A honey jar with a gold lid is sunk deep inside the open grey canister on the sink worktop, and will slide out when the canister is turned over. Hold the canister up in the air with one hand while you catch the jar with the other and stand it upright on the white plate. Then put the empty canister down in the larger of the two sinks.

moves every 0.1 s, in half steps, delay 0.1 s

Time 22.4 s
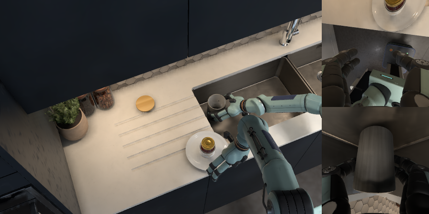C559 R551915492432564536453500412085t500445676i515554678m485551678e658818427 L545841377473595484581531550094t500559676i515442678m485443678e571735309

R499510498
R502508499
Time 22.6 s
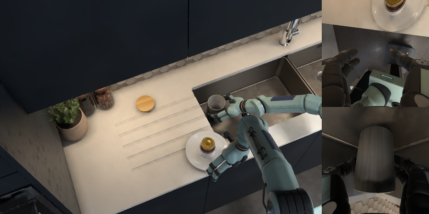C559 R551916492432564536453500412085t500444676i515554678m485551678e658819427 L545841377473595484581531550094t500559676i515442678m485443678e571735309

R502510499
R500498500
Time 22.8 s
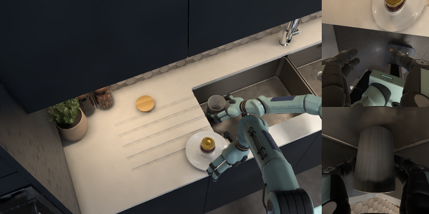C559 R551917492432563536453500412085t500444676i515554678m485551678e658820427 L545841377473595484581531550094t500559676i515442678m485443678e571735309

hold
hold
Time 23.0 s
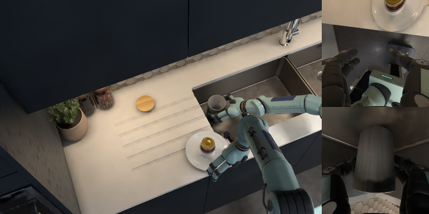C559 R551917492432564536453499412085t500444676i515553678m485551678e658820427 L545841377473595484581531550094t500559676i515442678m485443678e571735309

hold
hold
hold
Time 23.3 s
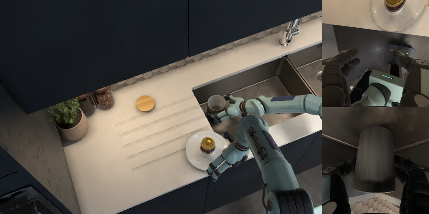C559 R551917492432564536453500412086t500443676i515554678m485551678e658820427 L545841377473595484581531550094t500559676i515442678m485443678e571735309

Rt500520498i500483498m500484498
Rt500503500i500497500m500497500
Rt500499500i500501500m500501500
hold
R500498500t500501500i500501500m500501500
Rt500499500i500501500m500501500
Rt500497500i500504500m500504500
R502496499t500493500i500508500m500510500
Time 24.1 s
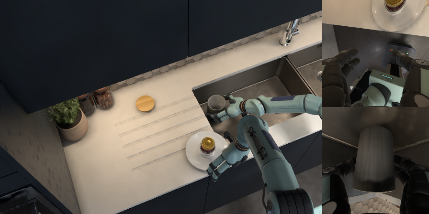C559 R551917492432564536453500412090t500442676i515556678m485553678e658820427 L545841377473595484581531550094t500559676i515442678m485443678e571735309

R504486499t500490500i500510500m500512500
R504470499t500490500i500510500m500512500
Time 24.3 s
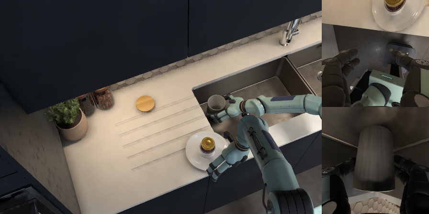C559 R551916492432564536453500412097t500439676i515559678m485557678e658819427 L545841377473595484581531550094t500559676i515442678m485443678e571735309

R505448496t500493500i500508500m500509500
R508430493500500500500
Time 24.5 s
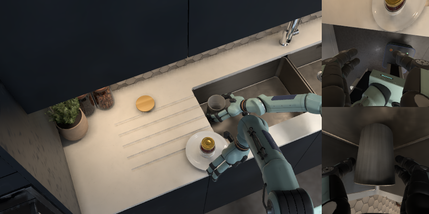C559 R551913492432564536453500412111t500432676i515566678m485565678e658817426 L545841377473595484581531550094t500559676i515442678m485443678e571735309

R510414492i500502500
R512406492
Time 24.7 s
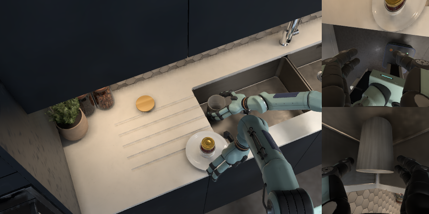C559 R552906492432563536453500412118t500429677i515570678m485569678e660810425 L545841377473595484581531550094t500559676i515442678m485443678e571735309

R512402492
R516402491
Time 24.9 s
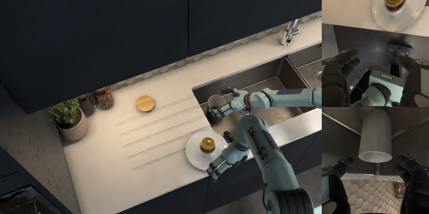C559 R554896491432563537453500412119t500429677i515570678m485570678e662802423 L545841377473595484581531550094t500559676i515442678m485443678e571735309

R522406489
R527410487
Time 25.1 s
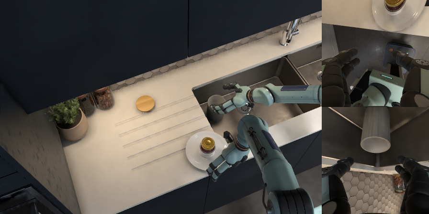C559 R555888490432563536453500412119t500428677i515570678m485570678e665794421 L545841377473595484581531550094t500559676i515442678m485443678e571735309

R530418484
R532430483
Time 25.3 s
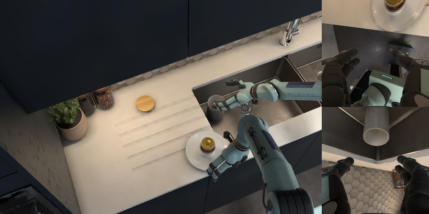C559 R558878489432563537453500412119t500428677i515570678m485570678e669787418 L545841377473595484581531550094t500559676i515442678m485443678e571735309

R527450485
R518468490
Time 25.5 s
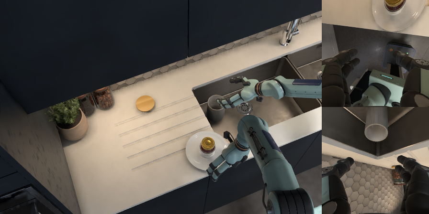C559 R562867486432563537453500412119t500428677i515570678m485570678e673782415 L545841377473595484581531550094t500559676i515442678m485443678e571735309

R507484496
hold
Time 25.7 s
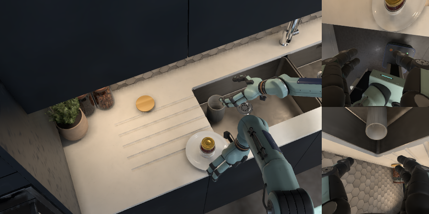C559 R564864485432564536453500412119t500428677i515570678m485570678e676779414 L545841377473595484581531550094t500559676i515442678m485443678e571735309

hold
hold
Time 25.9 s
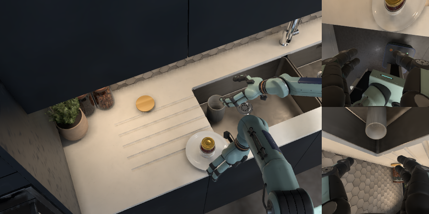C559 R564863485432564536453500412119t500428677i515570678m485570678e676779413 L545841377473595484581531550094t500559676i515442678m485443678e571735309

hold
hold
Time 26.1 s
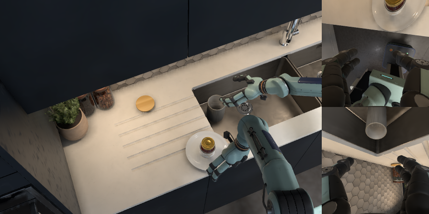C559 R564863485432564536453500412119t500428677i515570678m485570678e676779413 L545841377473595484581531550094t500559676i515442678m485443678e571735309

hold
hold
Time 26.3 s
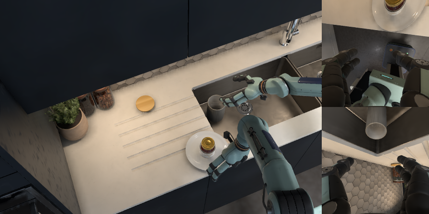C559 R564863485432564536453500412119t500428677i515570678m485570678e676779413 L545841377473595484581531550094t500559676i515442678m485443678e571735309

hold
hold
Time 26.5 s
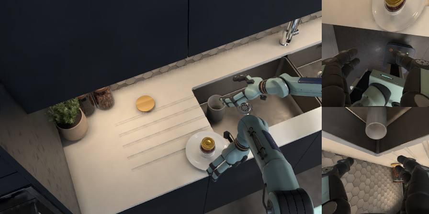C559 R564863485432564536453500412119t500428677i515570678m485570678e676779413 L545841377473595484581531550094t500559676i515442678m485443678e571735309

hold
hold
hold
hold
hold
R500500500
done
